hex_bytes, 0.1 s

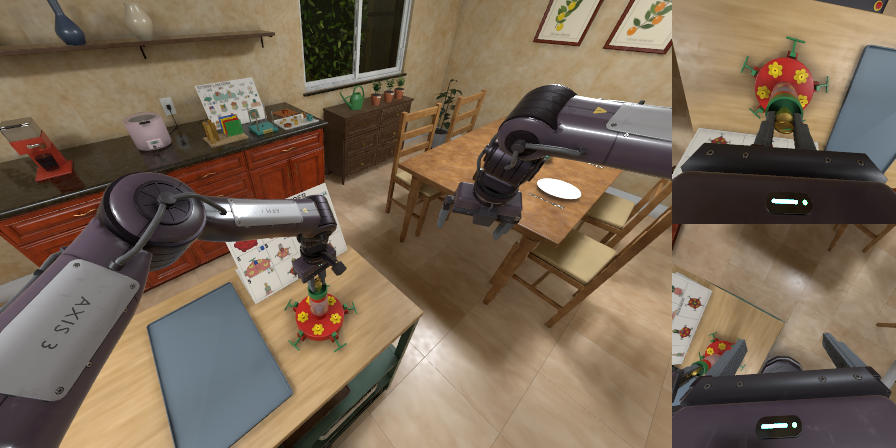R 304 393 430, 10 96 28, 95 0 -33, 110. L -56 610 431, 0 100 1, -75 0 -66, 25. Base. Camera 805, 0 66 75, 100 0 0

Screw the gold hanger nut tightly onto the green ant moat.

8008008008008008000007FF80180081880C83CAF6800800800
